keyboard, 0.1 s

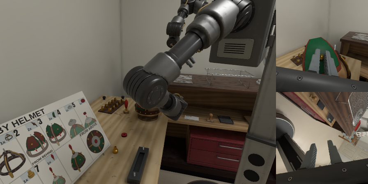R 371 183 1128, 69 71 8, 56 -61 56, 29. L 60 279 874, -33 5 94, 93 21 31, 12. Base. Camera 524, 0 33 94, 100 -1 0

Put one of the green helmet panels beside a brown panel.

L> d5 f4 i2 e1 j3 x12
